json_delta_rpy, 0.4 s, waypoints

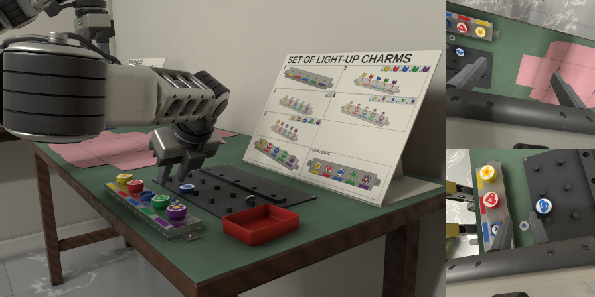R 449 -191 831, 0 65 -76, 100 0 0, 29. L 403 61 1021, 0 0 -100, 0 100 0, 110. Base. Camera 123 -877 1051, 53 82 -22, 84 -55 -3

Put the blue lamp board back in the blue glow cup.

{"right": {"position": {"x": 0.0, "y": 0.0, "z": -24.0}, "rotation": {"roll": 0.1, "pitch": 0.3, "yaw": 0.4}, "grip": 0.11}, "left": {"position": {"x": -1.1, "y": 0.1, "z": 0.1}}, "base": {"forward": -0.2, "left": 0.0, "turn_left": 0.0}}
